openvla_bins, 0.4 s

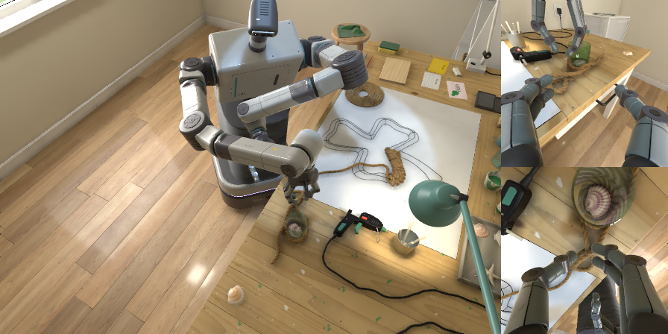R 161 99 1020, 5 66 75, -99 11 -3, 21, tips 0 -20 145, 12 18 147, -12 18 147. L 75 29 1102, 26 89 -38, -96 23 -14, 92, tips 0 55 146, 12 -54 146, -12 -54 147. Camera 945, -4 -63 -77

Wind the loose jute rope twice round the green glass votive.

129 132 134 132 127 129 43 128 128 128 128 128 128 128 128 128 128 128 128 128 128 128 187 128 128 128 128 128 128 128 128 128
